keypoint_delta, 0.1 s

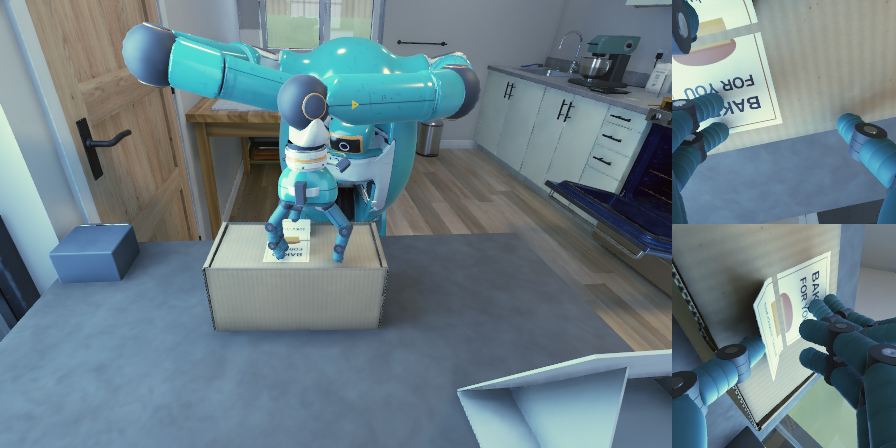R -70 322 581, -21 72 -67, -4 -69 -73, 24, tips 0 -22 146, 12 19 147, -12 19 147. L -31 338 490, 4 100 -5, 98 -5 -21, 79, tips 0 47 146, 12 -50 146, -12 -48 146. Base. Camera 498, 2 50 86, 100 -4 0

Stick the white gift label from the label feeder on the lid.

R500497503501498498501505504t500503498i500501500m500500500 L499510500503495499512502495i500505501m500502501 B500500500
